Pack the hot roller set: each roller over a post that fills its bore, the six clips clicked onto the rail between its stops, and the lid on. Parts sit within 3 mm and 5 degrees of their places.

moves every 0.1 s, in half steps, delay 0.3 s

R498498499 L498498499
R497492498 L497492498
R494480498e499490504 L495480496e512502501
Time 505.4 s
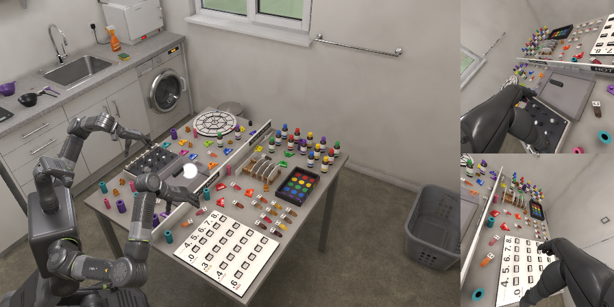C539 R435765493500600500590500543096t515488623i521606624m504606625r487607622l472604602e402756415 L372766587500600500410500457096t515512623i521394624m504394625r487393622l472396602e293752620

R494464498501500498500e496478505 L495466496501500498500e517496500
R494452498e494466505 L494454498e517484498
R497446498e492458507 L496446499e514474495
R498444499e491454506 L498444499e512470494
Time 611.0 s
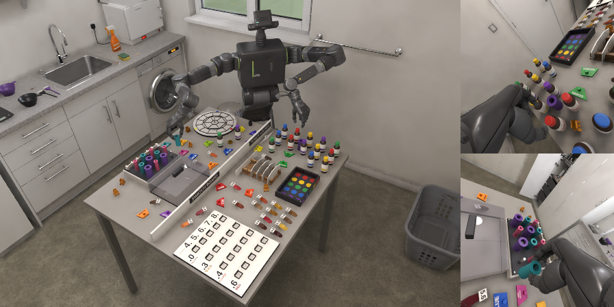C539 R408784637500600501403501475019t515529624i524563625m506562625r490544556l478542551e413747720 L579792666500600500445500584028t515483625i515423626m506456574r490460566l478461559e633717722

L513508445498508500500
R502496502 L509506453498508500500
L509506457498506500500e485506490
L508504465498504500500e485506490
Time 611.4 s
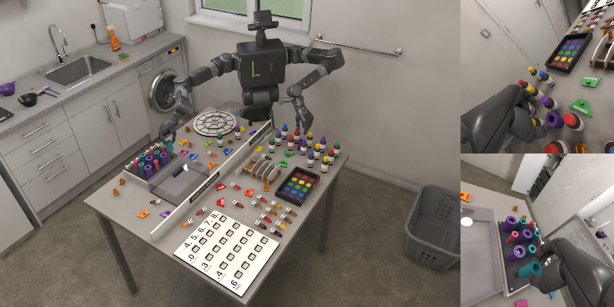C539 R400788633500600500401500483019t515529624i524563625m506561625r490544556l478542551e416748716 L581795651500600500452500588024t515480625i515426626m506456574r490460566l478461559e631722719

L507502471500504500500e489506492
L504502485
hold
hold
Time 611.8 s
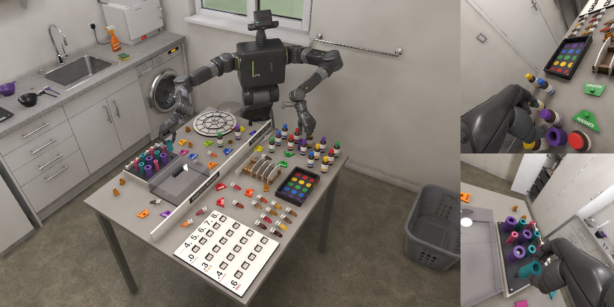C539 R399788633500600500401500483019t515529624i524563625m506561625r490544556l478542551e416748716 L583796643500600500455500589024t515480625i515426626m506456574r490460566l478461559e628724717

hold
hold
hold
hold
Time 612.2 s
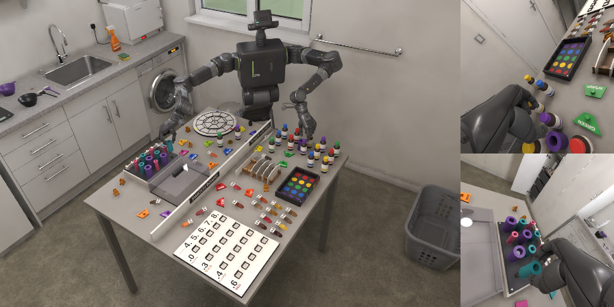C539 R400788633500600500401500483019t515529624i524563625m506561625r490544556l478542551e416748716 L583796642500600500456500590024t515480625i515426626m506456574r490460566l478461559e628724717

L501496504
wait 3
R502510502 L504510503t500497500i500504500
R502526502 L504524501t500492500i500510500
R501538504 L504534501t500488500i500513500
R502540502 L502536502t500488500i500513500
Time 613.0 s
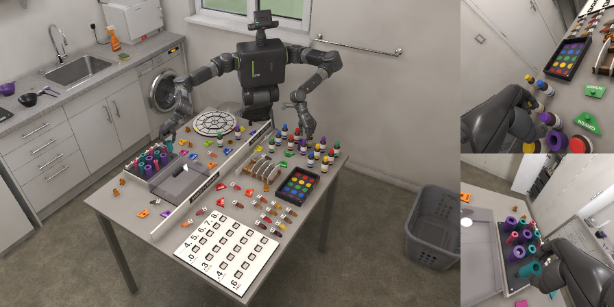C539 R400788633500600500401500483019t515529624i524563625m506561625r490544556l478542551e416748716 L583796642500600500456500590024t515480625i515426626m506456574r490460566l478461559e628724717

R502538502498500500500t501515495m500497499 L502524502t500493500i500507500
R504534503 Lt501498499i501505498
R501522504 Lt501491497i502512496m500500498r500499498l501499498
R502512502t502510498i499492498m500499500 Lt502485494i503517493m500500497r500500497
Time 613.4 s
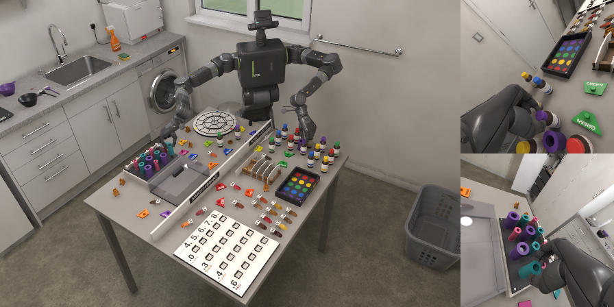C539 R400796633500600500401500483019t515529624i524563625m506562625r490544556l478542551e416751717 L583803642500600500456500590009t515471625i515437627m506456574r490460566l478461559e628728716

Lt501483494i503518493l501499497
Lt501486496i502515495m500500497r500500497
Lt500492498i501509497m500500497r500500497l501500498
Lt500493498i501508498m500500497l500500498
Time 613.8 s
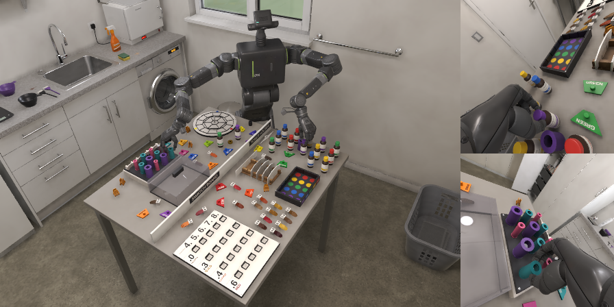C539 R400801633500600500401500483019t514529624i524563625m506562625r490544556l478542551e416752717 L583804642500600500456500590009t515470624i516438626m506456573r490460564l479460558e628728716

L502492502t500492498i501510497m500500497r500500497l500500498
L498488498t500493499i501508498m500500497l500500498
L494486485t501492498i502511497m500500497r500499497l500499498
L488486474t501489497i502511497m500500497l500499498
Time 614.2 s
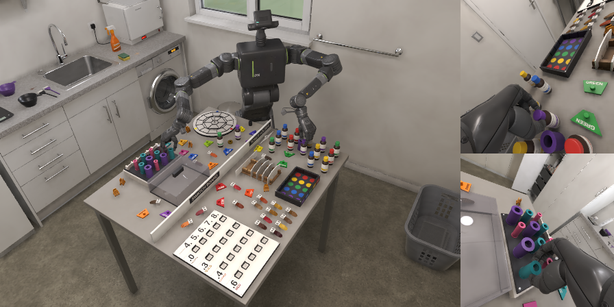C539 R400801633500600500401500483019t514529624i524564625m506562625r490544556l478542551e416752717 L583804642500600500456500590009t515471624i515438626m506456569r490460561l479460555e628728716

L485492465t503484495m500500497r500499498l500499498
L490500464i501507497m500500497r500499498
L496508477t500489497i501508497m500499498r500499499l500499499
L497510491t500493498i501508497r500499499
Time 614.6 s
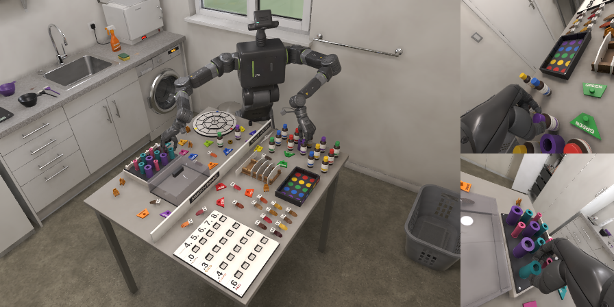C539 R400801633500600499401500483019t514529624i524564625m506562625r490544556l478542551e416752717 L581802639500600500456500590004t516470624i517447623m506456565r490459558l478459552e624729714

Lt499507503i499493503m500501511r500501510l501502508
L500498502t499506502
Lt500498500i500501500m500501508r500501506l501502506
Rt502509498 L502498502t499500501i499497501m500500503r500500502l500500502
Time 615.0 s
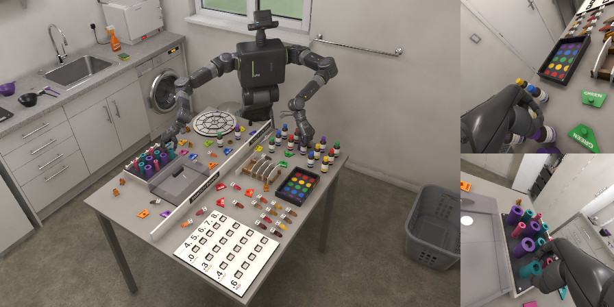C539 R400801633500600500401500483019t514529624i524564625m506562625r490544556l478542551e416752717 L580804634500600500455500590000t516460622i517450623m506455563r490458556l478458551e621731712

Rt501504499i499497499m500499500 Lt500496500i500503499
R502498502t500499500i500501500m500501500 Lt500491498i501508497m500500497r500500498l500500498
Lt500501501i500497501m500500501r500500501l500500501
Rt500498500i500502500m500502500 Li499495502m500500501l500500501
